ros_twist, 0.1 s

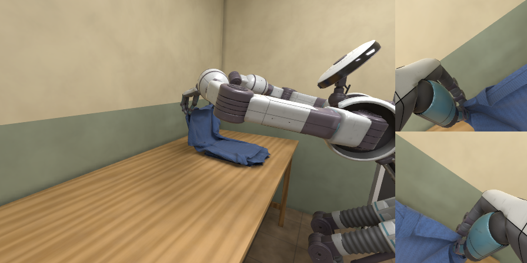R 927 -167 284, 21 0 -98, 98 0 21, 0, tips 22 47 154, 31 65 155, 5 61 155. L 923 143 281, 21 1 -98, -98 1 -21, 0, tips 22 -50 154, 30 -70 154, 5 -63 156. Base. Camera 205 1107 454, 54 -80 -24, -83 -56 0

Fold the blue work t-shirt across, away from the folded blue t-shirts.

right_twist: {linear: {x: 0.000, y: 0.000, z: 0.000}, angular: {x: 0.00, y: 0.00, z: 0.00}}
right_gripper: {position: 0.000}
right_thumb: {thumb_x: 0.000, thumb_y: 0.000, thumb_z: 0.000}
right_index: {index_x: 0.000, index_y: 0.000, index_z: 0.000}
right_middle: {middle_x: 0.000, middle_y: 0.000, middle_z: 0.000}
left_twist: {linear: {x: 0.000, y: 0.000, z: 0.000}, angular: {x: 0.00, y: 0.00, z: 0.00}}
left_gripper: {position: 0.000}
left_thumb: {thumb_x: 0.000, thumb_y: 0.000, thumb_z: 0.000}
left_index: {index_x: 0.000, index_y: 0.000, index_z: 0.000}
left_middle: {middle_x: 0.000, middle_y: 0.000, middle_z: 0.000}
cmd_vel: {linear: {x: 0.000, y: 0.000}, angular: {z: 0.00}}
